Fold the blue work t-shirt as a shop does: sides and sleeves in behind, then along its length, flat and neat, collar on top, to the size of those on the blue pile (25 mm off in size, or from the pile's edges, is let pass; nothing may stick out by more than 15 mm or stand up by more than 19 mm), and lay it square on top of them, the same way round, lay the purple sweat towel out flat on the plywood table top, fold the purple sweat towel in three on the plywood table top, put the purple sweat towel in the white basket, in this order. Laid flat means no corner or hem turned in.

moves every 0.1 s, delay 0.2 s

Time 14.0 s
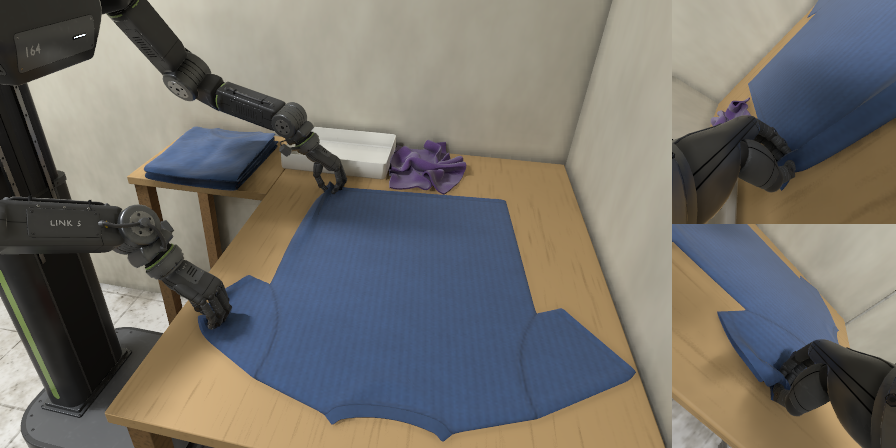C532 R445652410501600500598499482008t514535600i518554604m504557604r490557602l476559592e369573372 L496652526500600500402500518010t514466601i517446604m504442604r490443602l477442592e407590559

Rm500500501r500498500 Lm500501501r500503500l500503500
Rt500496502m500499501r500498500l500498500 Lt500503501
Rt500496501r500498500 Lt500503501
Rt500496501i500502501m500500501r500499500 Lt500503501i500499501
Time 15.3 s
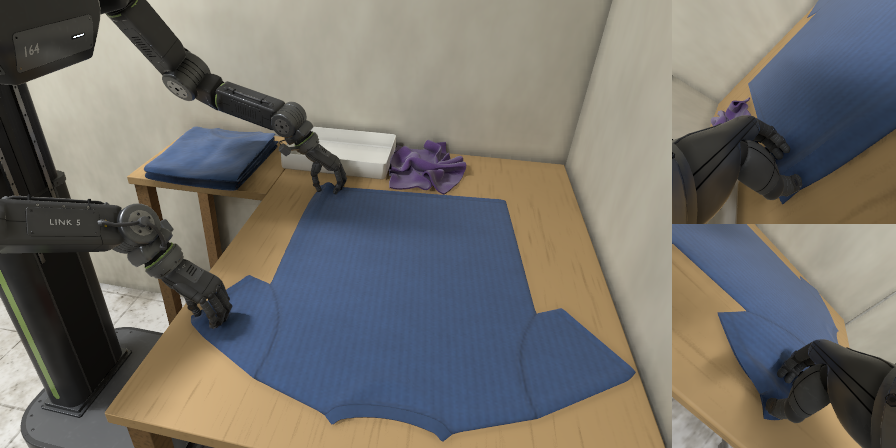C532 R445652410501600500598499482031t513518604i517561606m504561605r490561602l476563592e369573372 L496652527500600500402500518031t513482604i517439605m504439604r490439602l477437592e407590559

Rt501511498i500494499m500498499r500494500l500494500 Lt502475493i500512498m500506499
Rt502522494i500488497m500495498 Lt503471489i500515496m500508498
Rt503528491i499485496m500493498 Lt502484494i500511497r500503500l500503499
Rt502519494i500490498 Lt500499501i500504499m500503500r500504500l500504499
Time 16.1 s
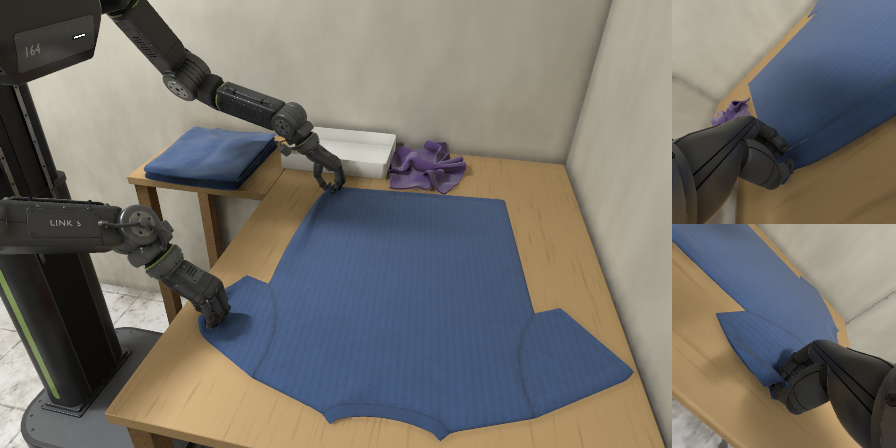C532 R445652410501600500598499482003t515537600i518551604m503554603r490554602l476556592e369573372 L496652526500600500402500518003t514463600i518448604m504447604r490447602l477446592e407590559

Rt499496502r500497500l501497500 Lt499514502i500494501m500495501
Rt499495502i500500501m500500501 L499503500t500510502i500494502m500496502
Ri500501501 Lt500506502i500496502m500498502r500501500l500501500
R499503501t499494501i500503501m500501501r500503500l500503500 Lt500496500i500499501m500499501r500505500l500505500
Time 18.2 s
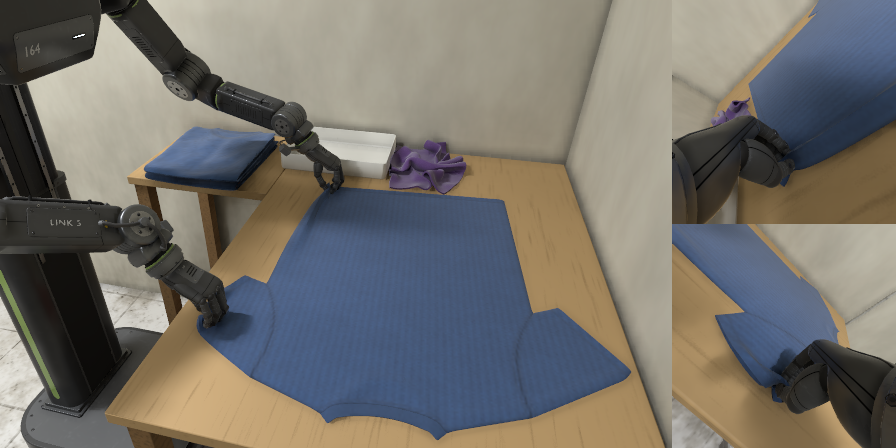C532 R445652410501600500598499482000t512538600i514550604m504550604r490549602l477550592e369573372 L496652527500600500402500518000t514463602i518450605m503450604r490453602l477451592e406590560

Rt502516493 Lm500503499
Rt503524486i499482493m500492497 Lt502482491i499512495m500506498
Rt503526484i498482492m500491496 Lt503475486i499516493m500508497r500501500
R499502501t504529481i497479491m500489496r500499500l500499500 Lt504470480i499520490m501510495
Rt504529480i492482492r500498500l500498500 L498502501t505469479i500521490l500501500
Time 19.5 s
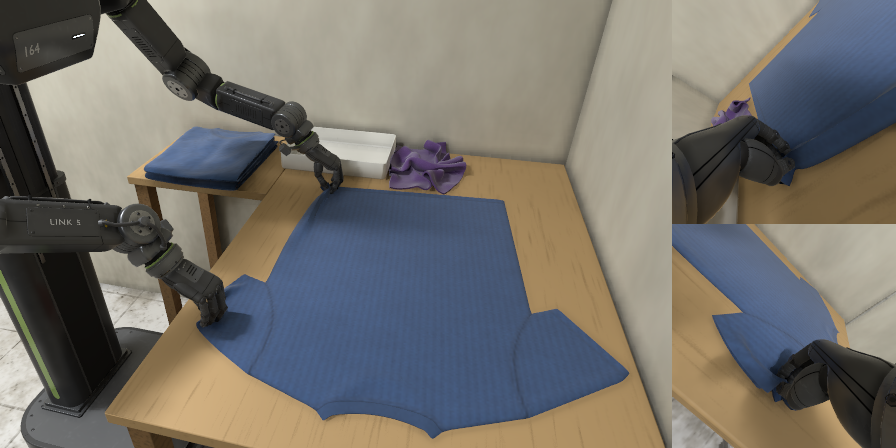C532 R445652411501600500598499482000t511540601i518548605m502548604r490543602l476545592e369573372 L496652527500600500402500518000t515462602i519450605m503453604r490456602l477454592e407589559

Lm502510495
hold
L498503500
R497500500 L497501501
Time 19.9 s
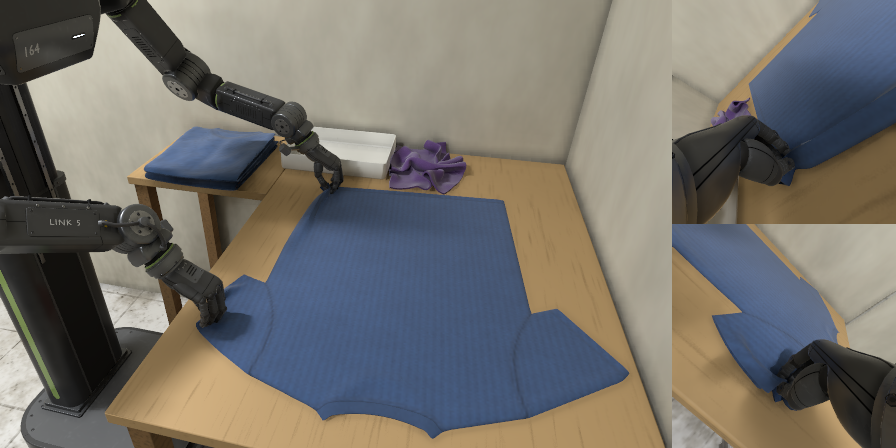C532 R445652410501600500598499482000t511540601i518548605m501548605r490543602l477545592e369573372 L496652527500600500402500518000t514462602i518450605m502453604r490456602l477455592e407589559

R494498501i499477489 L495499501
R492496502499501501500 L493497502
R490494503l500499500 L492495503
R489494503t508530479r500499500 L490494504500501500500
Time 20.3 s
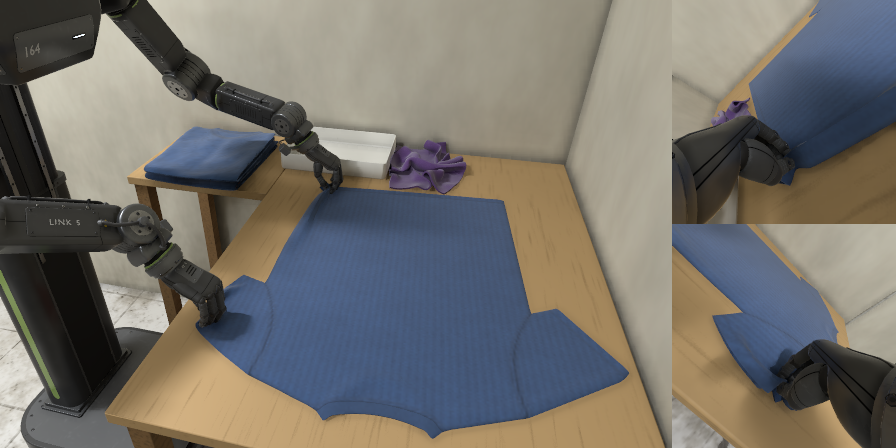C532 R444652410501600500598500482000t510540601i518548605m501548605r490543602l477545592e369573372 L496652527500600500402500518000t514461602i518450605m504452604r490456602l477455592e406590560

R487495503 L490495504r500501500
R486497504 L488497504
R485499505500501500500 L487499503
R484500505m503488494 L486499504
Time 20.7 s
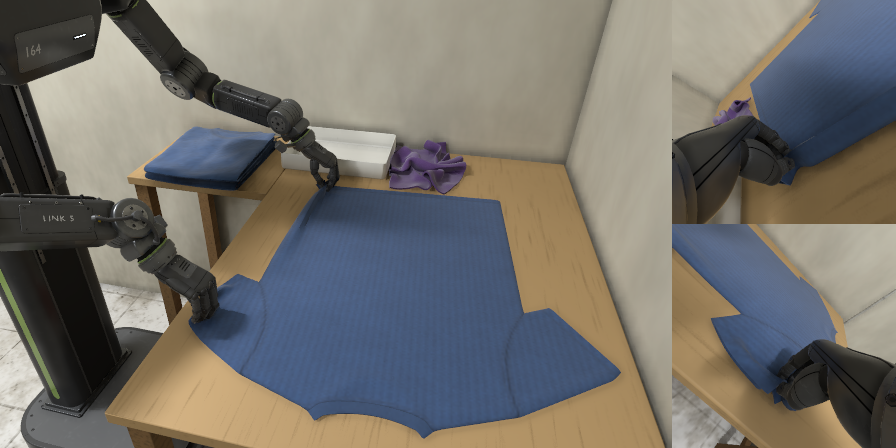C532 R441650411500600499598500482000t510540601i518548605m501548605r490542603l476544592e367573371 L493651528500600500402500518000t514461602i518450605m504452604r490456602l477455592e404590562

R483499505 L485499504500501500500
R481499505 L485499505
R480499506500501501500 L484499505
R479500507 L483499505500501500500
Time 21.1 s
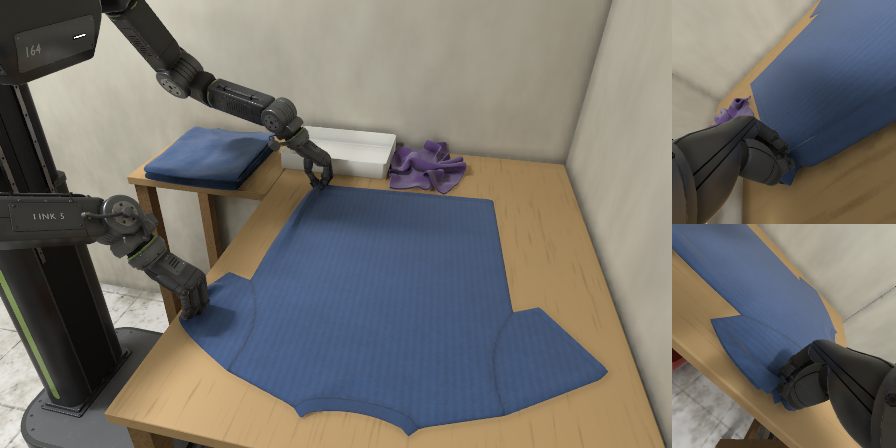C532 R436650413500600499598500481000t511540601i518548605m503548605r490542602l476544592e364573371 L489650529500600500402500519000t514461602i518450605m504452604r490457602l477455592e400590565

R478500507 L482500505
R477500507500501500500 L481500505500501501500
R477500507 L481500506500501501500
R477500507500501500500e491499497 L480499506
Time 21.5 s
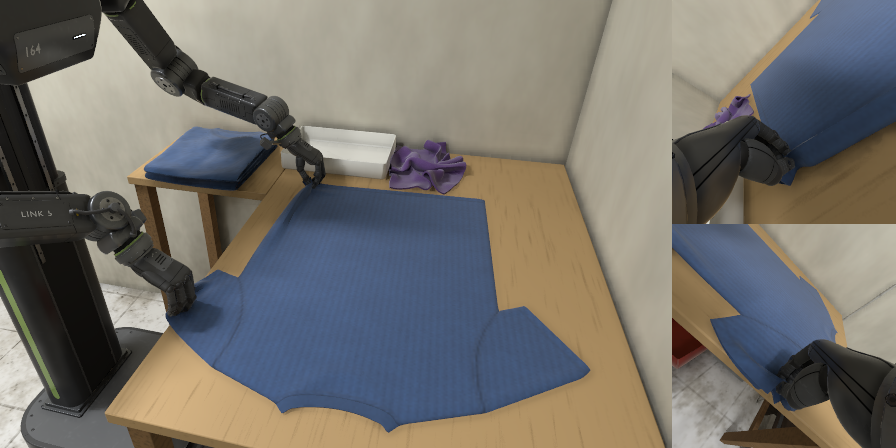C532 R430650415499600499598501480000t511540601i518548605m503548605r490542602l476544592e360573370 L484650530500600500402500520000t514461602i518450605m504452604r490457602l477455592e396589568

R476500507 L480499505500501500500
R476499507500501500500 L480499506
R475499507 L480500506500501500500
R476500507500501500500 L479500506500501500500
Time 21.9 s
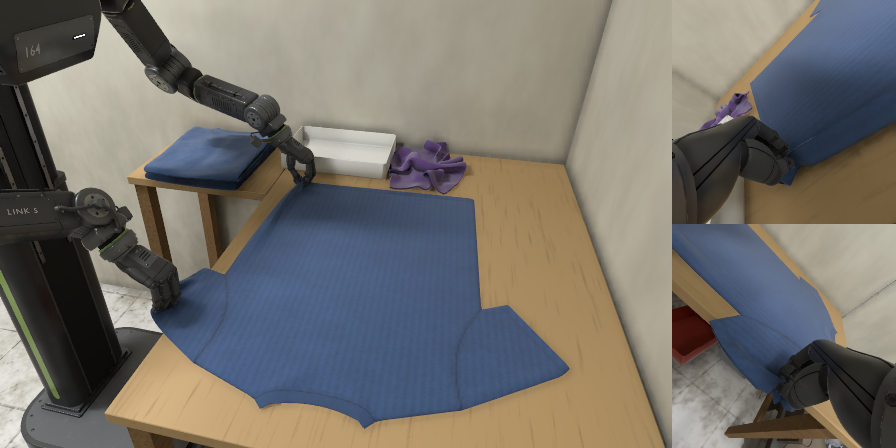C532 R423650418499600499598500479000t511540601i518548605m503548605r490542602l476544592e357573369 L478650532499600500402499521000t514461602i518450605m504452604r490457602l477455592e391589572

R476500508 L479500505500502500500
R477500507500501500500 L480499505t504468478
R477500507 L481499505
R478500506500501500500 L481500505m500511495
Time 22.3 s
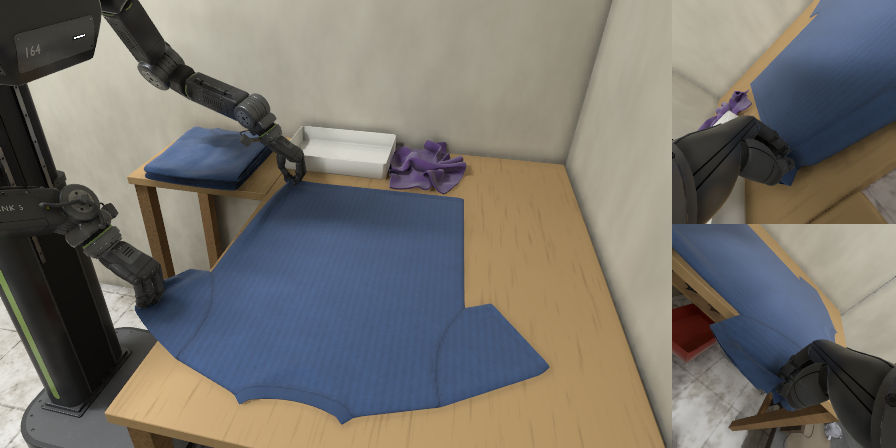C532 R415650420499600499598500478000t511540601i518548605m503548605r490542602l476544592e353573369 L471650534499600500402499522000t514461602i518450605m504452604r490457602l477455592e385587575

R478500507 L482500505
R480499506 L483499504500501500500
R481500505500501500500 L484499504i499524488l500501500
R483500505 L485500504
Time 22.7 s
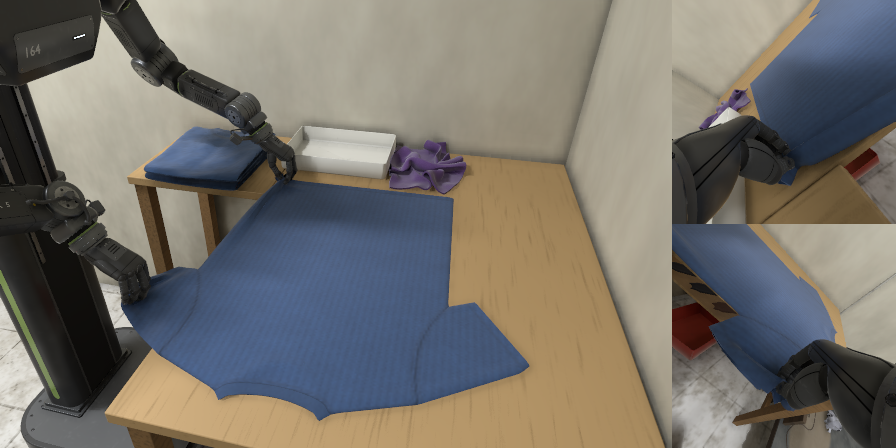C532 R408650422500600499597500477000t511540601i518548605m503548605r490542603l476544592e349573369 L465650536499600500403499523000t514461602i518450605m503452605r490457602l477455592e380586578

R484500505e496499500 L486500504
R486500504 L487500503
R488499504 L489499502
R491500503
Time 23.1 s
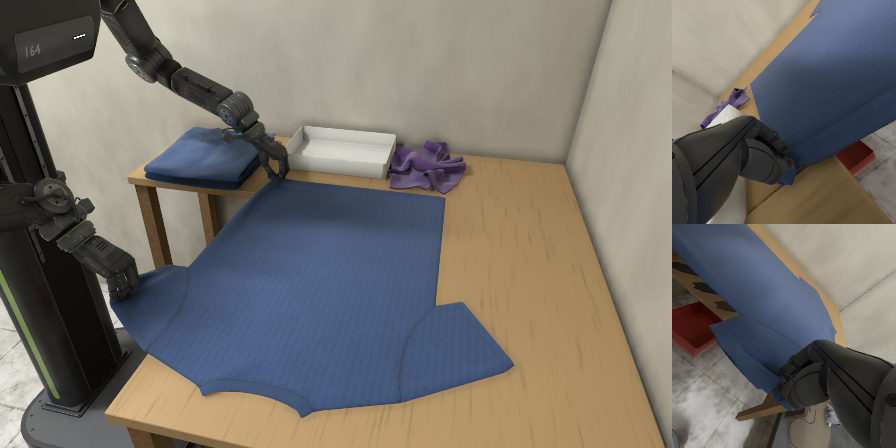C532 R402650424499600500597500476000t511540601i518548605m503548605r490542603l476544592e346573370 L460650537499600500403499524000t514461602i517450605m503453605r490457602l476456592e377584580

L496500501
hold
hold
hold
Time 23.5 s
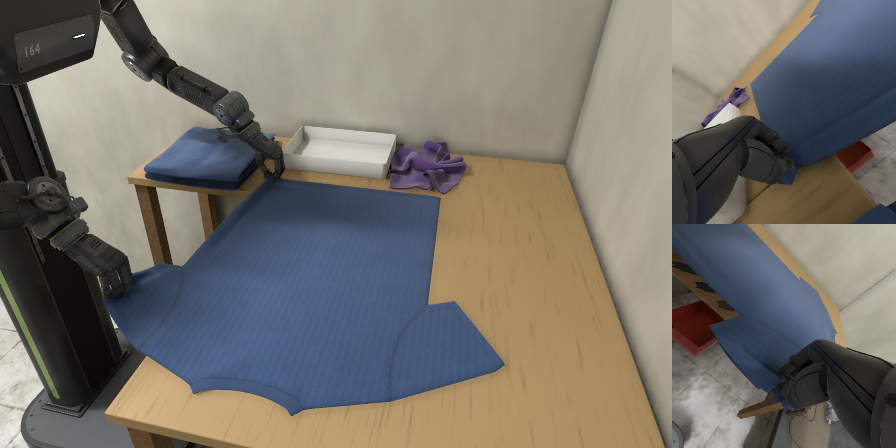C532 R399650425500600499597500476000t511540601i518548605m503548605r490542603l476544592e345573370 L458650538499600500403499524000t514461602i517450605m503453605r490457602l476456592e374583581

hold
hold
hold
R499500499
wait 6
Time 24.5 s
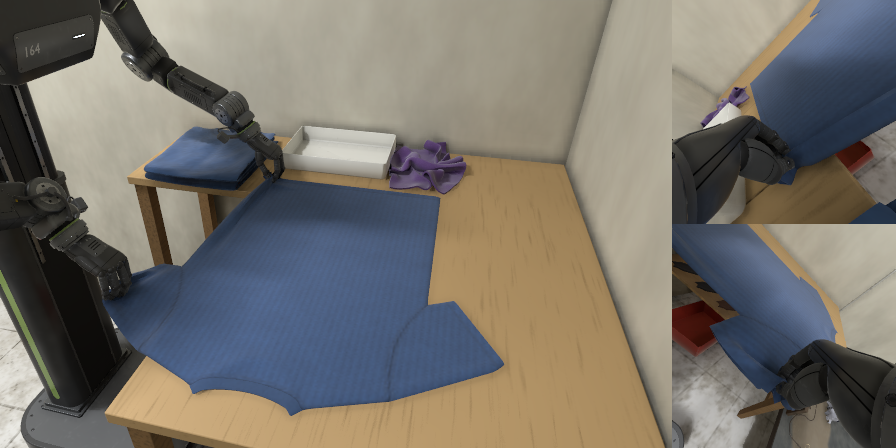C532 R399650425499600499597500476000t511540601i518548605m503548605r490542603l476544592e345573370 L458650538499600500403499524000t514461602i517450605m503453605r490457602l476456592e374583581

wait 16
R500496500 L499498500500501500500
R500492500501500501500 L499496500
R501488500 L499495500500501501500
R500487500501500502500 L500495500500500502500
R501485500501500502500 L500495500
R502484499501500503500 L501495500501500502500
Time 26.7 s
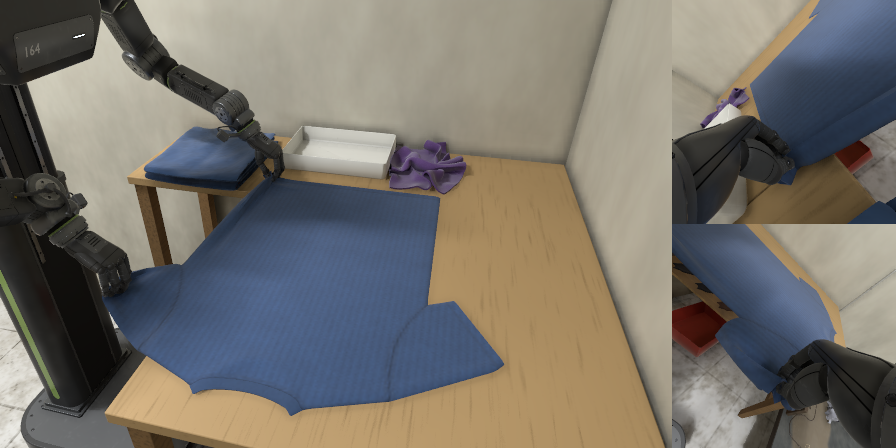C532 R399648425499600500597501476000t511540601i518548605m503548605r490542603l476544592e345572369 L458649538499600500403499525000t514461602i517450605m503453605r490457602l476456592e375583582

R503483499501500503500 L501494500501500503500
R505482499501500503500 L501494499501500503500
R506481498501500503500 L502493499501500504500
R507480498501500504500 L502493499501500504500
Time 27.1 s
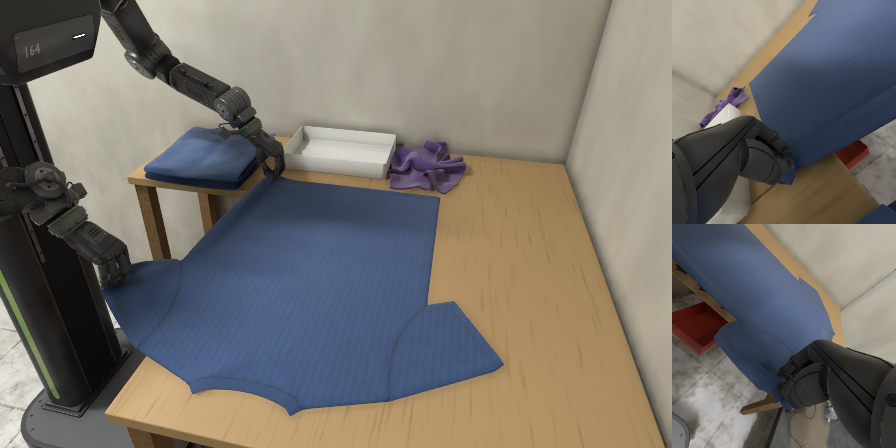C532 R400642425495600502597505476000t511540601i518548605m503548605r490542603l476544592e346570367 L458648538496600501403496524000t514461602i517450605m503453605r490457602l476456592e376582582

R509479498501500504500 L503493500501500504500
R511478498501500504500 L503493500501500504500
R513478497500500504500 L504492499501500504500
R515477496501500504500 L504493499501500504500
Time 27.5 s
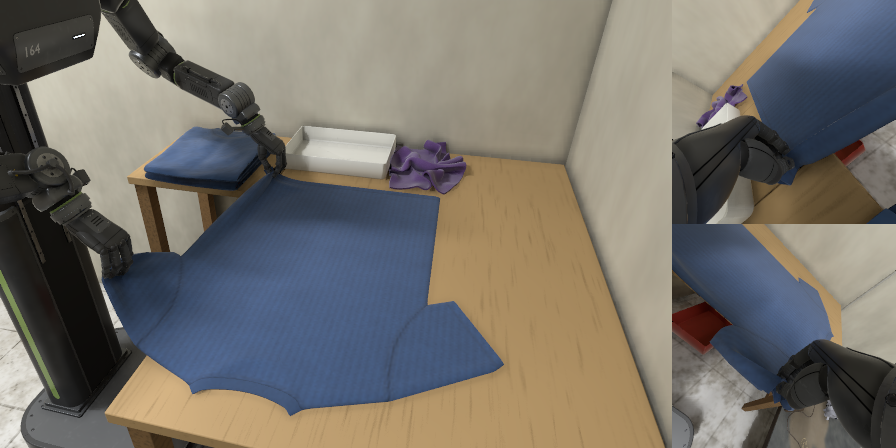C532 R403636424491600503597509476000t511540601i518548605m503548605r490542603l476544592e348568365 L459646538491600502403491524000t514461602i517450605m503453605r490457602l476456592e379582583

R518477495501500504500 L506492498501500504500
R520478495501500504500 L506493498501500504500
R522479495501500505500 L507493498501500505500
R524479494501500505500e521493497 L507493498501500505500
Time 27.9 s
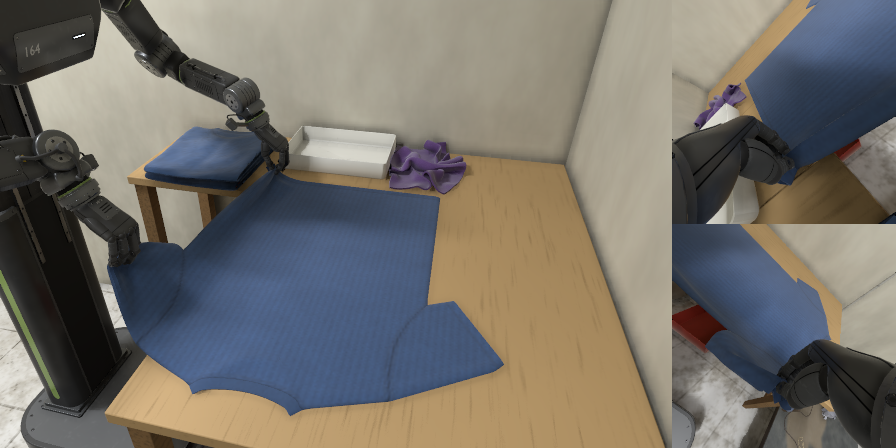C532 R408628423486599504596514476000t511540601i518548605m503548605r490542603l476544592e351565364 L460643537487599504404486524000t514461602i517450605m503453605r490457602l476456592e382582583

R526480493501500505500 L509493498501500505500
R529481493501500505500 L509493498501500505500
R531483493501500505500 L510494498501500505500
R532485493501500505500e525493501 L510495498501500505500
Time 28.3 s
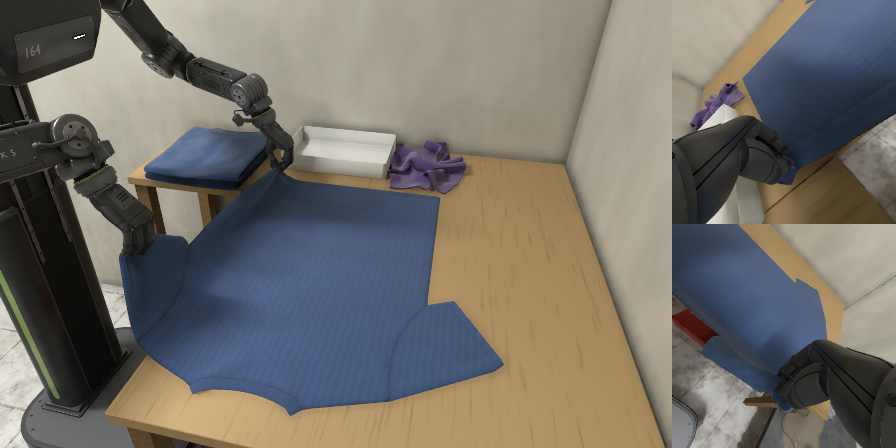C532 R416622421481598505595520476000t511540601i518548605m503548605r490542602l476544592e357563363 L463641536481598505405480524000t514461602i517450605m503453605r490457602l476456592e387582582

R533487492501500505500e528489500 L511496498501500505500
R534488491501500505500e530486500 L511496497501500505500
R535490491502500505500e530486501 L511497497501500505500
R535491492502500504500e530486503 L511497497501500505500
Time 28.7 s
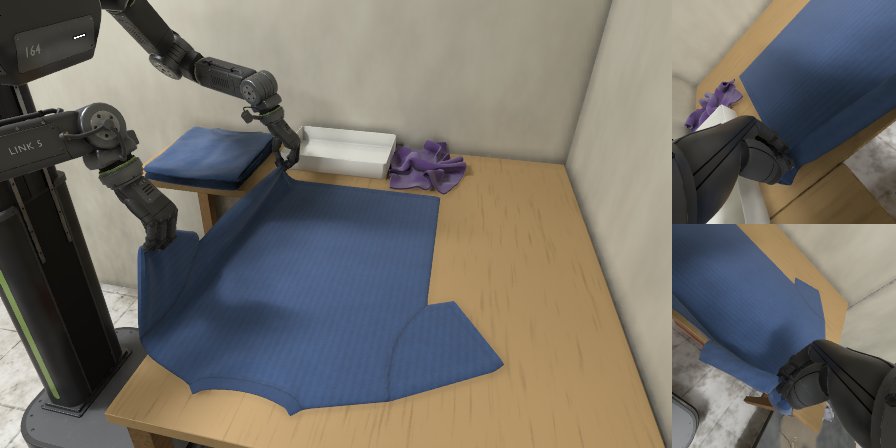C532 R427617418475597506594526476000t511540601i518548605m503548605r490542602l476544592e366561363 L467640536475597506406474523000t514461602i517450605m503453605r490457602l476456592e393582580

R535494492502500504500e530486504 L511498497501500505500e520498493
R535496492501500504500e530486506 L511498497501501505500e521495495
R534499491501500504500e529486507 L511498497501500504500e522494495
R534500491501500504500e529487508 L511499498501500504500e521494495
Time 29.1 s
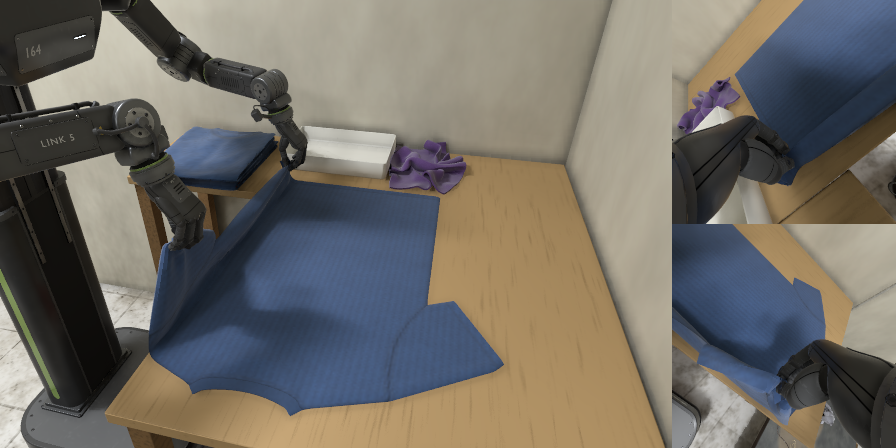C532 R439615415469595508592532477000t511540601i518548605m503548605r490542602l476544592e375556363 L470639535469595507408469523000t514461602i517450605m503453605r490457602l476456592e398583577

R533502492501500504500e528487510 L511500497501500504500e520495494
R531503492501500504500e528488511 L510500498501500504500e520495493
R530505493501500504500e527489512 L510500497501500504500e519495493
R528506493501500503500e525493513 L509501497501500504500e518495493
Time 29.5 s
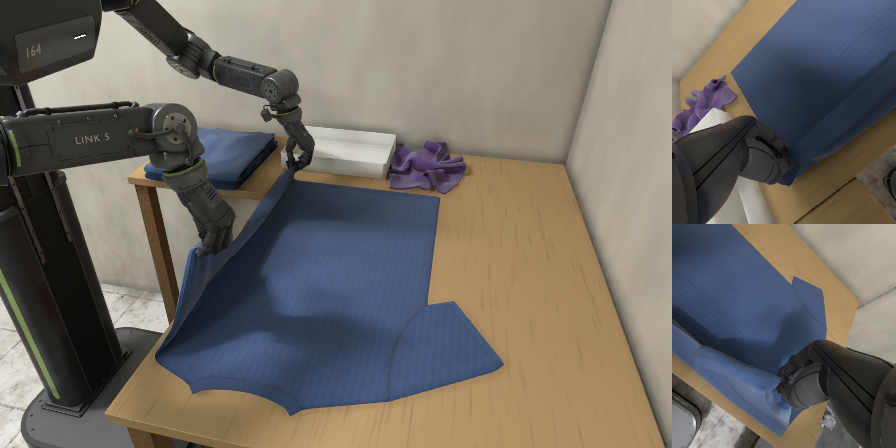C532 R450615412464593509590537478000t511540601i518549605m503549605r490542602l476544592e385552366 L474639534465593509410464523000t514461602i517450605m503453605r490457602l476456592e405581576

R526507493500500503500 L508501497501500504500e517495493
R524507494500500503500i498476488 L507501498501500504500e516495493
R522508494500500503500 L507502499501500503500e515495494
R521509495501500503500 L506502499501500503500e514495494
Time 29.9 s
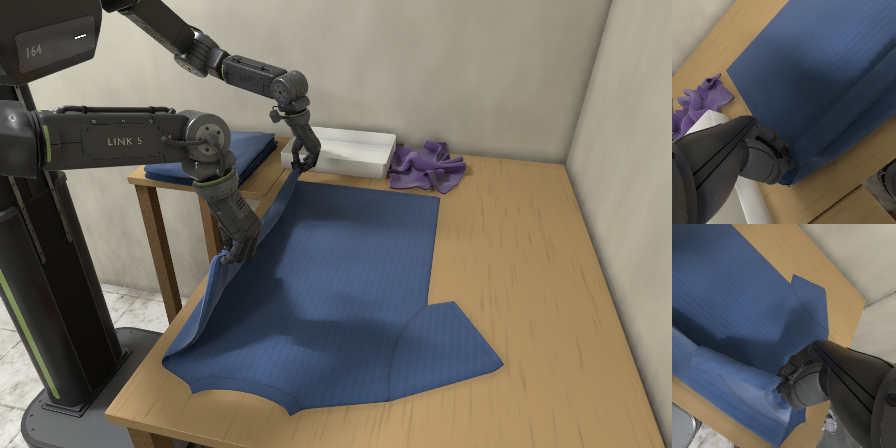C532 R459618410460591510588542478000t511540601i518549605m503549605r490542602l476544592e393549370 L477640533460591510412459522000t514461602i517450605m503453605r490457602l476456592e411579574

R519509496 L506502499501500503500e514495494
R517509496501500502500 L505502498e513495494
R514509496500501502500 L504502498500500502500e512495495
R512508496500501502500 L504502499500500502500e511495495
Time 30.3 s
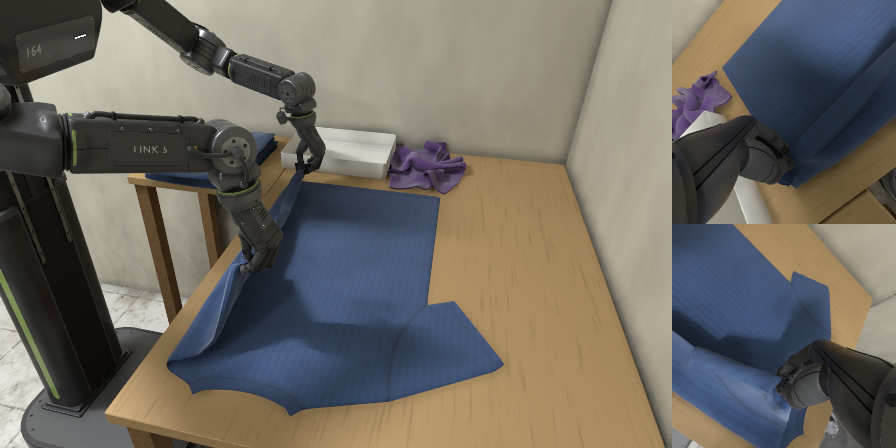C532 R467621408456589511587545479000t512540601i519548606m504549605r490542602l476544592e399550375 L480641532456589511413455522000t514461602i517450605m503453605r490457602l476456592e415577572

R510507497500500502500 L504501499500500502500e511495495
R509506497 L503501499501500502500e510496495
R506504499
R502502499500500500500
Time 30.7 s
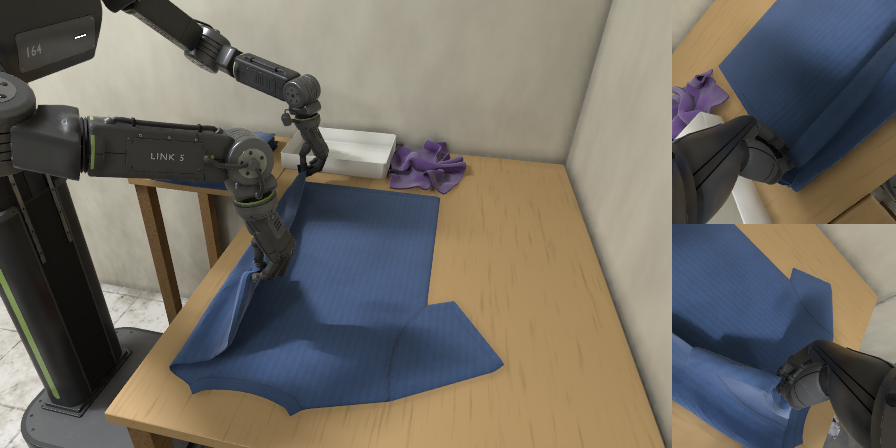C532 R471624407453588512585548479000t512540601i519548606m504549605r490542602l476544592e403552379 L481641532454588511415453522000t514461602i517450605m503453605r490457602l476456592e418575571

R500500500
hold
hold
hold
hold
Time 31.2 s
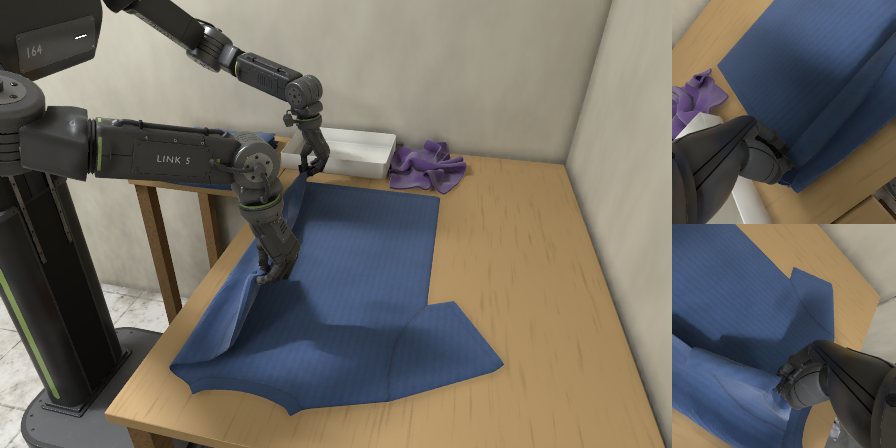C532 R472624407453587512585548479000t512540601i519548606m504549605r490542602l476544592e405552381 L482642532453588512415452521000t514461602i517450605m503453605r490457602l476456592e420575571

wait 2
L498499500
R497500500 L497499501 B501500500
R496500500 L496499501 B503500500
R495500501 L495500501 B504500500
R494500501 L494500501 B505500500
R492499501 L493500501 B506500500
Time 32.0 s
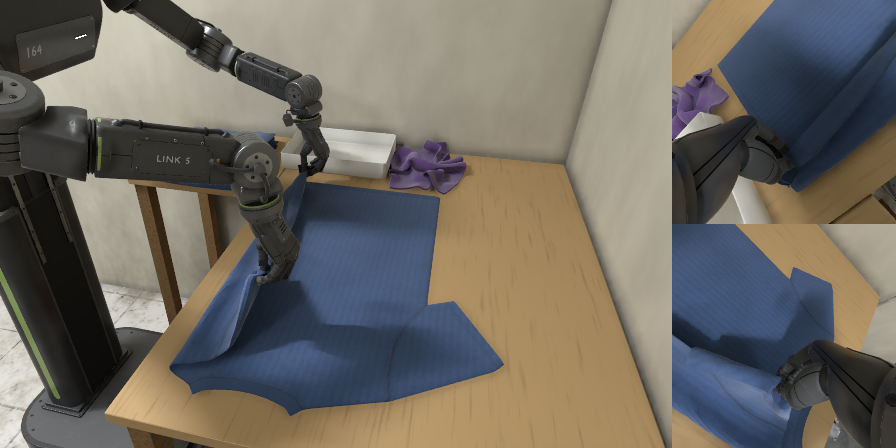C532 R472625407453588512585548479000t512540601i519548606m504549605r490542602l476544592e405552381 L482642532454588512415452521000t514461602i517450605m503453605r490457602l476456592e420575571

R490499502 L491499502 B507500500
R489499502 L489499502 B508500500
R488499502 L488499503 B509500500
R487499502 L486499503 B510500500
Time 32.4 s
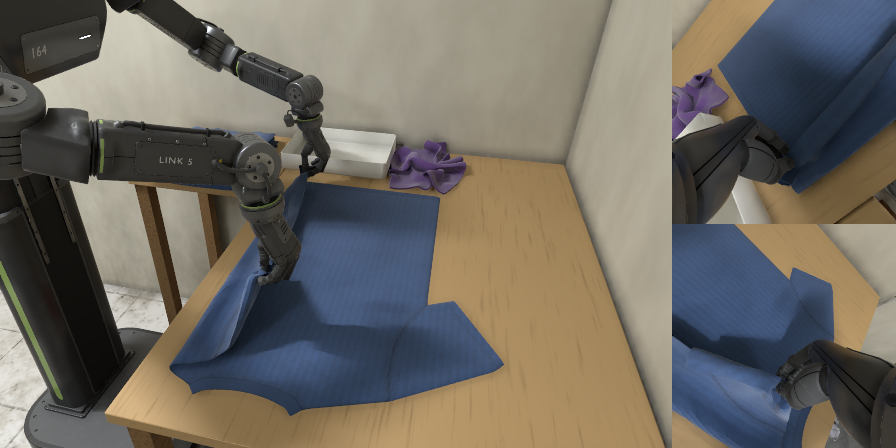C532 R473625407453588512585548479000t512540601i519548606m504549605r490542602l476544592e406552379 L482642532453588512415452521000t514461602i517450605m503453605r490457602l476456592e421575572

R485500503 L485500503 B511500500
R484500503 L484499503 B513500501
R483500504 L483499504 B513500501
R482499504 L483499503 B514500500
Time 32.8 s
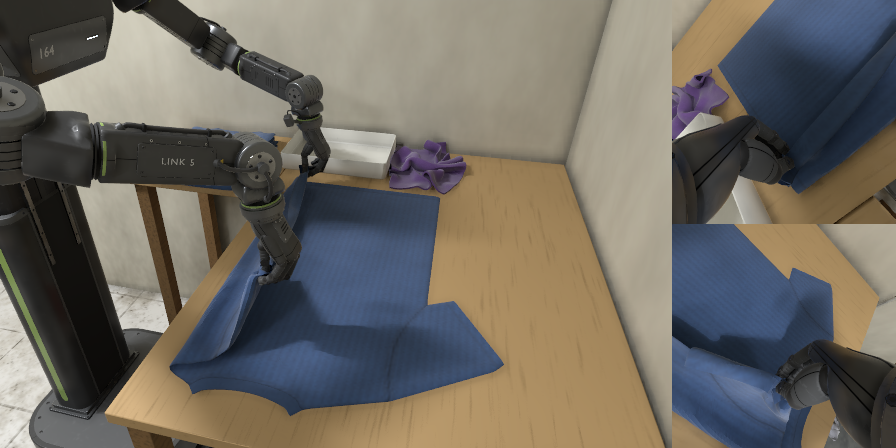C532 R473624406453588512585548479000t512540601i519548606m504549605r490542602l476544592e407552375 L482642532454588512415452521000t514461602i517450605m503453605r490457602l476456592e422574574

R481499504 L481499504 B515500500
R480499504 L480499504 B516500500
R480500504 L479500505 B516500500
R479500504 L479500505 B516500500
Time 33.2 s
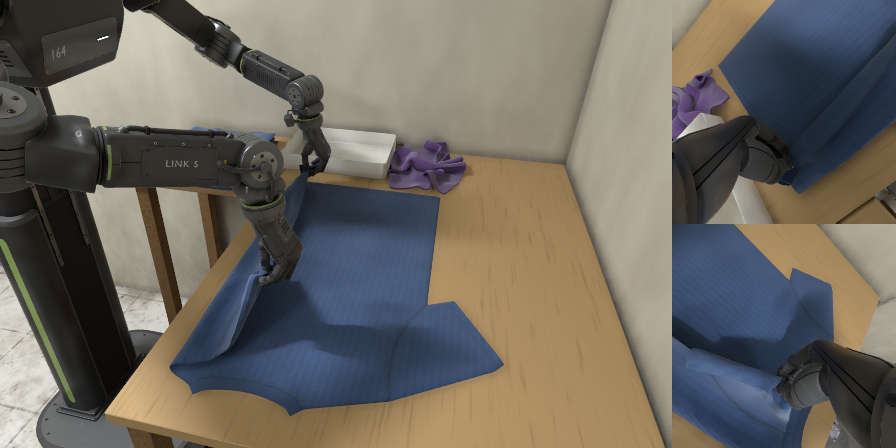C532 R473625407453588512585548479000t512540601i519548606m504549605r490542602l476544592e410553371 L482642532454588512415452521000t514461602i517450605m503453605r490457602l476456592e425573576

R478499505 L478500505 B516500500
R477499505 L478499505 B517500500
R477499505 L478499505 B518500500
R477500505 L478499505 B518500501
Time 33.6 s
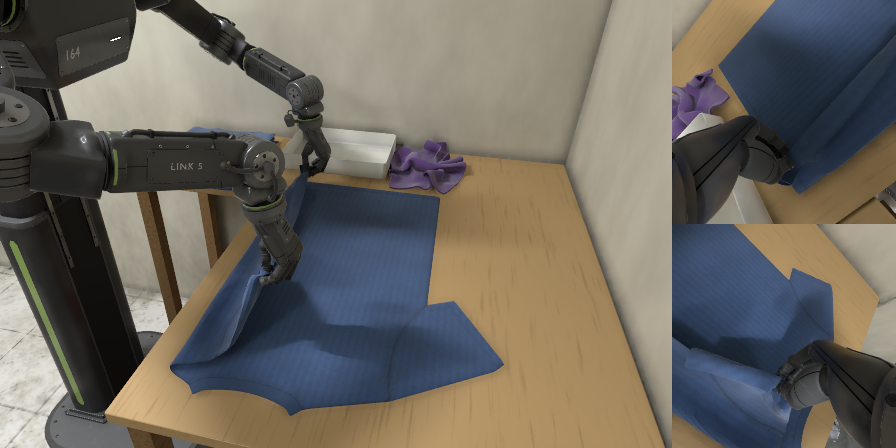C532 R473625407453588512585548479000t512540601i519548606m504549605r490542602l476544592e412553366 L482642532454588512415452521000t514461602i517450605m503453605r490457602l476456592e427572579

R478500504 L477500505 B517500501
R477499505e491497493 L477499505 B517500500
R476499505 L476499505 B518500500
R477499505 L477499504 B518500500
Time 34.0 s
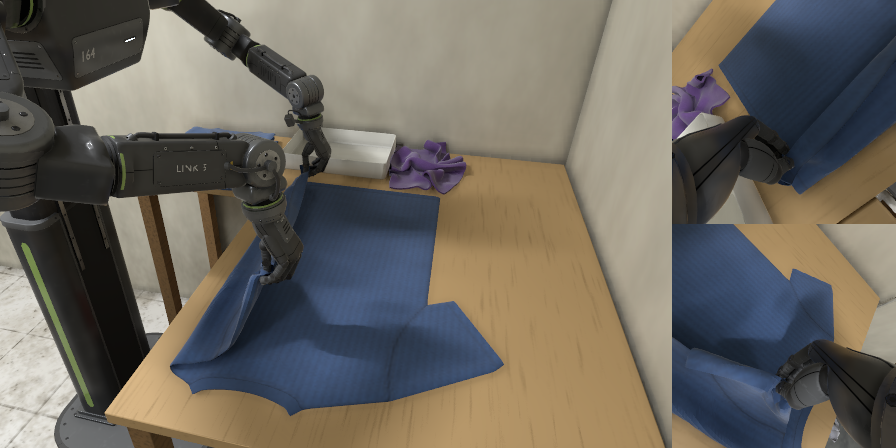C532 R474625407453588512585548479000t512540601i519548606m504549605r490542602l476544592e416553362 L483642532454588512415452521000t514461602i517450605m503453605r490457602l476456592e430569582

R478500504 L478500505 B517500500
R479500505 L479499504 B516500500
R479499504 L479499505 B516500501
R479499504 L479499505 B516500501
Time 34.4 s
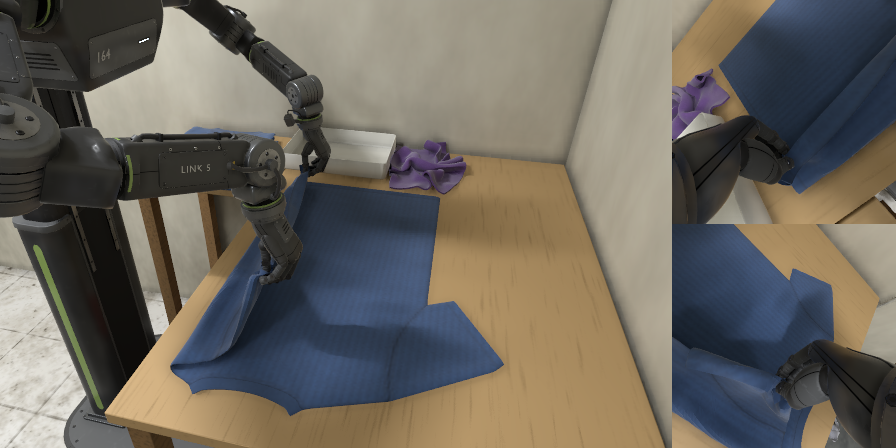C532 R473625407453588512585548479000t512540601i519548606m504549605r490542602l476544592e419552358 L482642532454588512415452521000t514461602i517450605m503453605r490457602l476456592e434566584

R480500504 L480500504 B515500500
R481500504 L481500503 B514500500
R482500504 L482500504 B513500500
R482499504 L483499504 B513500500
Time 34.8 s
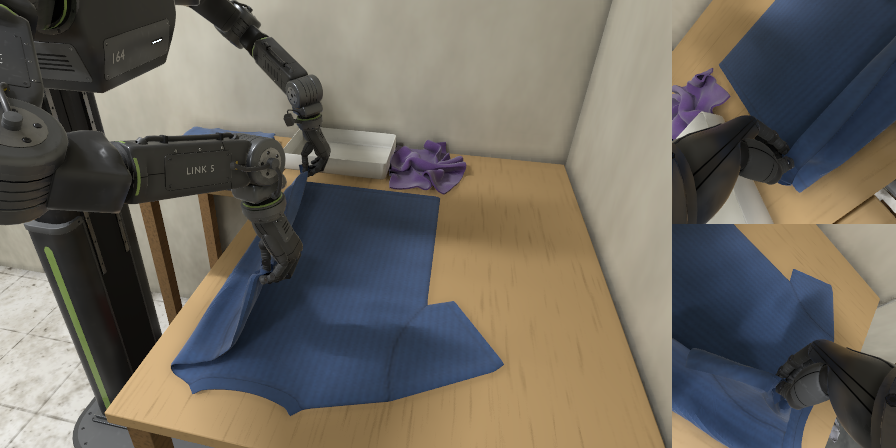C532 R473625407453588512585548479000t512540601i519548606m504549605r490542602l476544592e422552355 L482642532454588512415452521000t514461602i517450605m503453605r490457602l476456592e437563585

R484499503 L484499503 B512500500
R485499503 L485499503 B511500500
R487500503 L487499503 B509500500
R488500503 L488499503 B508500500
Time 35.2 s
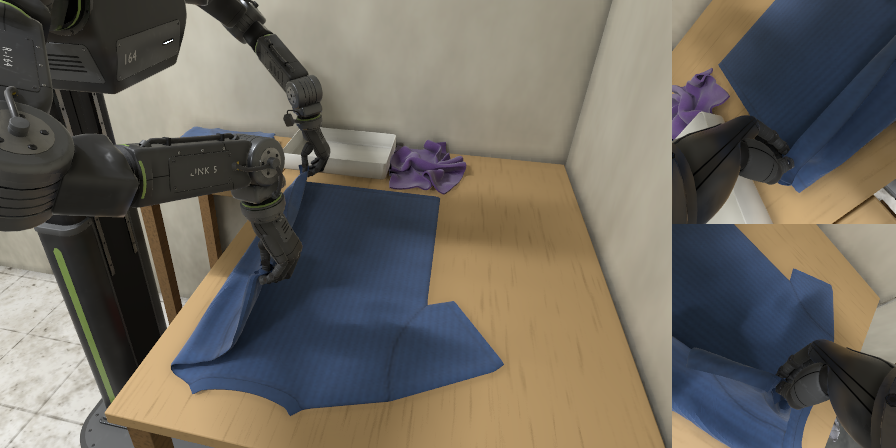C532 R473624407453588512585548479000t512540601i519548606m504549605r490542602l476544592e425552352 L482642532454588512415452521000t514461602i517450605m503453605r490457602l476456592e440560586

R489500502 L489499502 B507500500
R490499502 L490500502 B507500500
R492499501 L492500501 B505500500
R494500501 L494500501 B504500500
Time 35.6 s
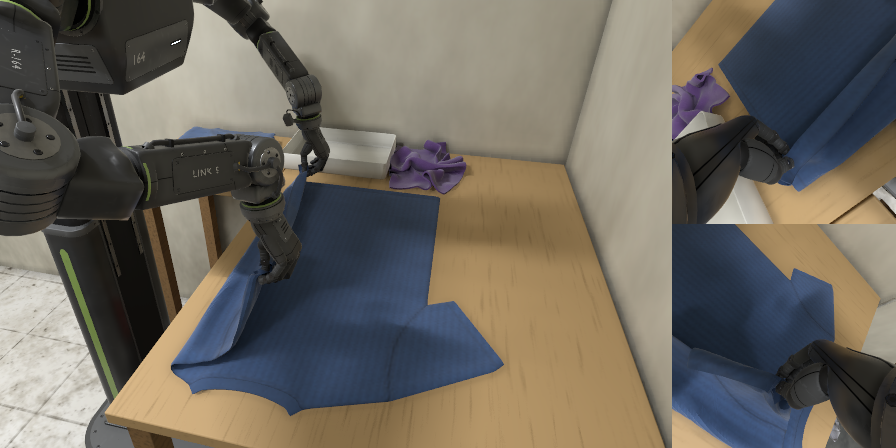C532 R473625407453588512585548479000t512540601i519548606m504549605r490542602l476544592e427552351 L482642532454588512415452521000t514461602i517450605m503453605r490457602l476456592e443557587

R495500501 L495499501
B502500500
hold
hold
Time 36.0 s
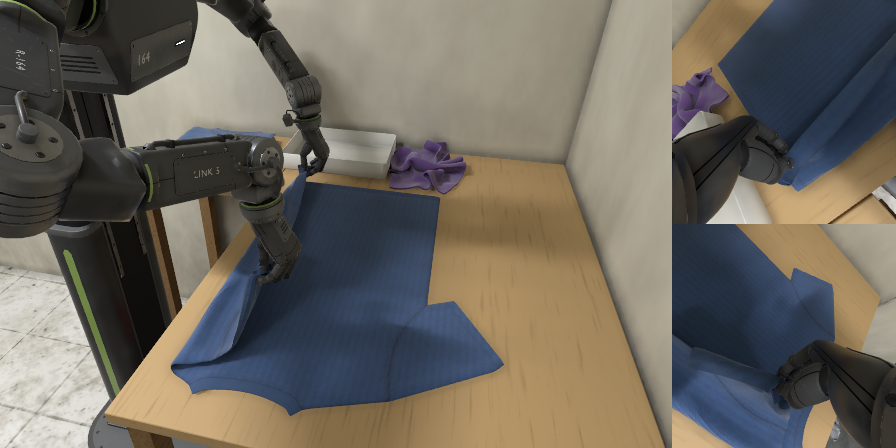C532 R473625407453588512585548479000t512540601i519548606m504549605r490542602l476544592e427552350 L481642532453588512415452521000t514461602i517450605m503453605r490457602l476456592e444556587

hold
R501502499 L501501499500500501500
R504504498500500501500 L503502497
R508507497500500502500 L504502497500500502500
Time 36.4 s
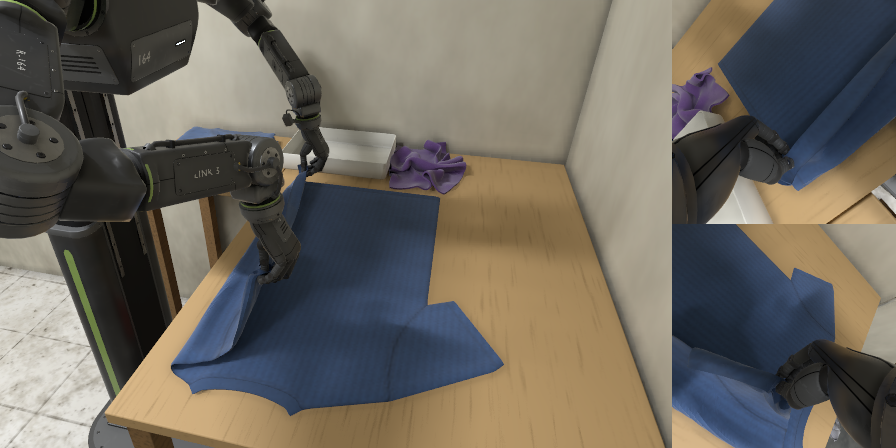C532 R473625407453588512585548479000t512540601i519548606m504549605r490542602l476544592e427553350 L481642532453588512415452521000t514461602i517450605m503453605r490457602l476456592e444556588

R511509496501500502500 L504503498500500502500
R512512496501500503500 L504503499501500503500
R513515496501500503500 L504504499501500503500
R513517497501500503500 L504504498501500503500
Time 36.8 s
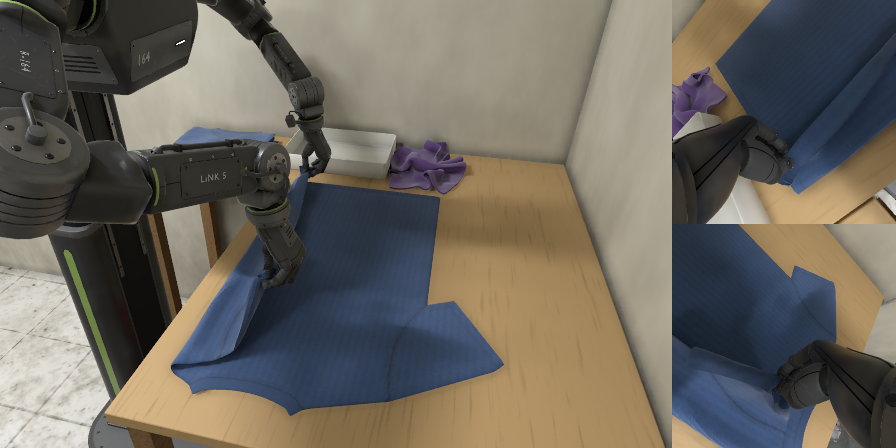C532 R475627406451587512584550479000t512540601i519548606m504549605r490542602l476544592e429553351 L483642532452587512416450521000t514461602i517450605m503453605r490457602l476456592e445558586

R513519496501500503500 L504505498501500504500
R513520497501500503500 L504506498501500504500
R512521497500500504500 L504506499501500504500
R510522497 L503506499501500503500
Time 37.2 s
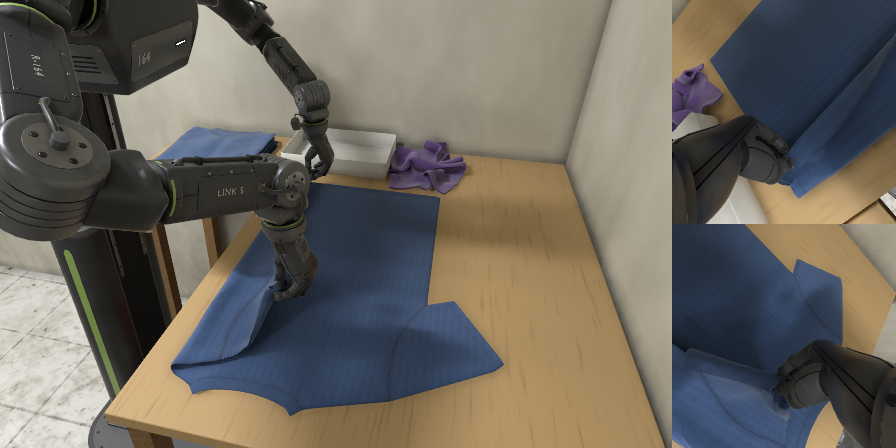C532 R479632405448584513582554480000t512540601i519548606m504549605r490542602l476544592e432556353 L484644531448585513418447520000t514461602i517450605m503453605r490457602l476456592e446561584

R508522498500500502500 L503506500501500502500
R506521498 L501506499
R504520499 L500506499
R503518499 L500505499
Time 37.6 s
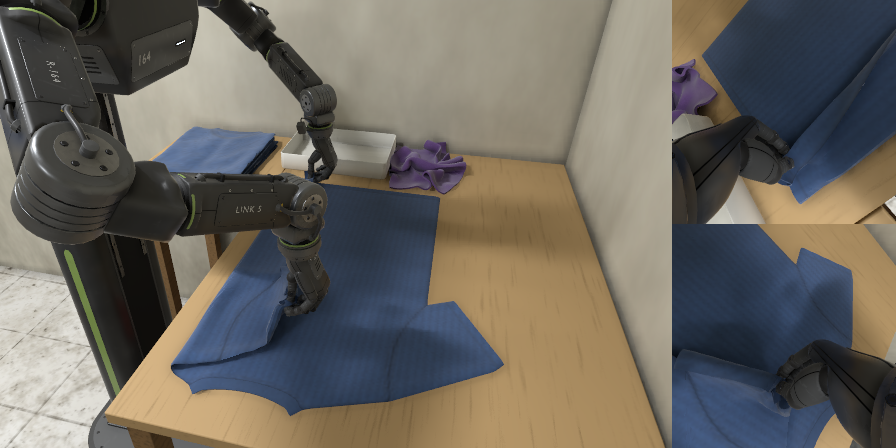C532 R483639404445582513580557480000t512540601i519548606m504549605r490542602l476544592e436559357 L485646531445582514420443520000t514461602i517450605m503453605r490457602l476456592e447564582

R502516499 L500504500
R501514499 L500504500
R500511499
R499507500
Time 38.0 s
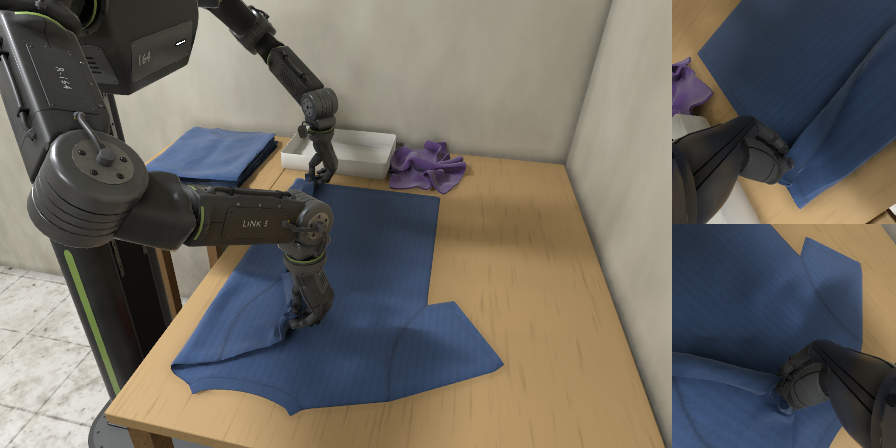C532 R485646404444582514579558480000t512540601i519548606m504549605r490542602l476544592e437562360 L486648531444582514420443519000t514461602i517450605m503453605r490457602l476456592e447566581

L499500500
R499501500
hold
hold
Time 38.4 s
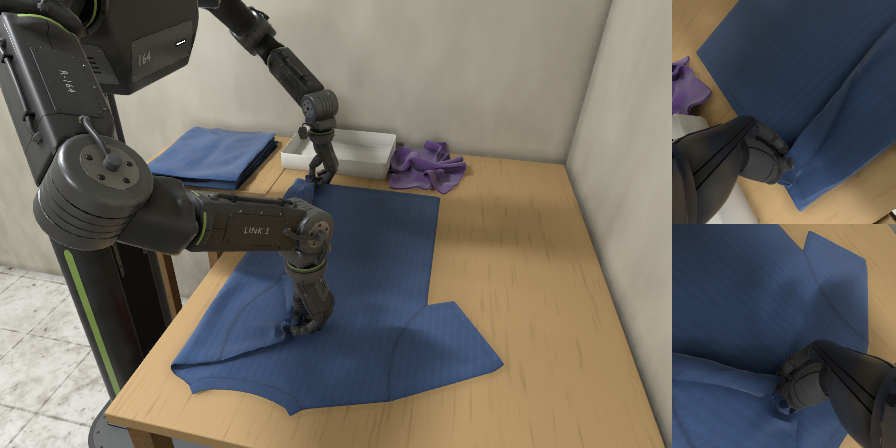C532 R485649404444582513580557480000t512540601i519548606m504549605r490542602l476544592e438564361 L486649531445582514420443519000t514461602i517450605m503453605r490457602l476456592e447566581

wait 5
R500499499 L500499499
R501499499t506526484i497480491m500489495r500501500l500501500 L501499499t504474483i499521491m501509496r500499500l500499500
R502498499t503510496i498490496m500495498r500505500l500505500 L502498499t501490495i500512496m501503498r500496500l500495500
R502498499t501493502i498499499m500500499r500507500 Lt499506501i500503499m500498500r500493500l500494500
R502498499t501485503i499505500m501505500r500511500l500511500 L502498499t498514503i499497500m500494501r500490500l500491500
R502498499t502488503i499501500m500501500r500504500l500504500 L502498499t498512503i499500500m500497501r500496500l500495500
